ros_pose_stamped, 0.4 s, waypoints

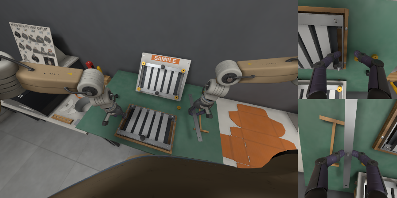R 328 -328 68, 0 0 -100, 20 98 0, 14, tips 0 -14 145, 0 17 146. L 374 125 73, 13 -5 -99, 34 94 0, 33, tips 0 26 146, 0 -24 147. Base. Camera 89 -13 610, 58 -8 -81, -14 -99 0
right_pose: {position: {x: 0.3284, y: -0.3278, z: 0.0683}, orientation: {x: 0.098, y: 0.995, z: 0.001, w: 0.002}}
right_gripper: {position: 0.0144}
right_thumb: {thumb_x: 0.0000, thumb_y: -0.0140, thumb_z: 0.1446}
right_index: {index_x: 0.0000, index_y: 0.0170, index_z: 0.1459}
left_pose: {position: {x: 0.3738, y: 0.1253, z: 0.0726}, orientation: {x: 0.171, y: 0.983, z: -0.012, w: 0.068}}
left_gripper: {position: 0.0333}
left_thumb: {thumb_x: 0.0000, thumb_y: 0.0255, thumb_z: 0.1463}
left_index: {index_x: 0.0000, index_y: -0.0244, index_z: 0.1466}
base: {forward: 0.0000, left: 0.0000, turn_left: 0.000}

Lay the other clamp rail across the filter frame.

right_pose: {position: {x: 0.3362, y: -0.2413, z: 0.0935}, orientation: {x: -0.120, y: 0.993, z: 0.001, w: -0.001}}
right_gripper: {position: 0.0001}
right_thumb: {thumb_x: 0.0000, thumb_y: 0.0215, thumb_z: 0.1206}
right_index: {index_x: 0.0000, index_y: -0.0360, index_z: 0.1030}
left_pose: {position: {x: 0.4468, y: 0.1886, z: 0.0577}, orientation: {x: -0.080, y: 0.997, z: 0.001, w: 0.021}}
left_gripper: {position: 0.0336}
left_thumb: {thumb_x: 0.0000, thumb_y: 0.0258, thumb_z: 0.1463}
left_index: {index_x: 0.0000, index_y: -0.0248, index_z: 0.1467}
base: {forward: 0.0000, left: -0.0001, turn_left: 0.000}
